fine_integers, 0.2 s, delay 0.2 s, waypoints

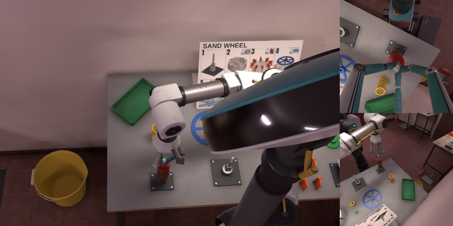R 372 -20 213, 0 0 -100, 41 91 0, 4, tips 0 -7 198, -3 8 195, -5 8 196. Base. Camera -70 229 1415, 44 -25 -87, -40 -91 6
37171,-2032,21261,6539,30702,40,359,0,-670,19751,-252,812,19463,-511,786,19591,0,0,0

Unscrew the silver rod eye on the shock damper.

37179,-2144,21272,6618,30688,-13,520,0,-774,19751,-145,829,19468,-680,850,19631,6,23,0
